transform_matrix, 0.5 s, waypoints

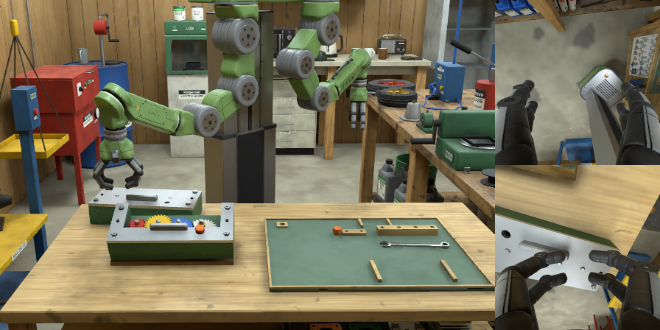R 65 -625 971, -10 5 -99, -51 -86 1, 31, tips 18 -23 130, 18 23 130, -18 23 131, -18 -24 130. L 70 468 978, 0 0 -100, 66 -76 0, 126, tips 18 74 147, 18 -74 147, -18 -74 147, -18 74 147. Base. Camera 1360 -1325 1498, -70 64 -31, 68 74 0
right matrix: 0.855 -0.509 -0.097 0.065 -0.507 -0.861 0.049 -0.625 -0.109 0.008 -0.994 0.971; gripper: 0.031; thumb: 0.018 -0.023 0.130; index: 0.018 0.023 0.130; middle: -0.018 0.023 0.131; ring: -0.018 -0.024 0.130
left matrix: 0.756 0.655 -0.003 0.070 0.655 -0.756 0.002 0.468 -0.001 -0.003 -1.000 0.978; gripper: 0.126; thumb: 0.018 0.074 0.147; index: 0.018 -0.074 0.147; middle: -0.018 -0.074 0.147; ring: -0.018 0.074 0.147
base: 0.000 0.000 0.000

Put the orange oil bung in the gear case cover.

right matrix: 0.994 0.071 -0.078 0.246 0.071 -0.998 -0.003 -0.534 -0.078 -0.002 -0.997 1.008; thumb: 0.018 -0.023 0.131; index: 0.018 0.024 0.130
left matrix: 0.756 0.655 -0.003 0.070 0.655 -0.756 0.001 0.467 -0.002 -0.003 -1.000 0.978
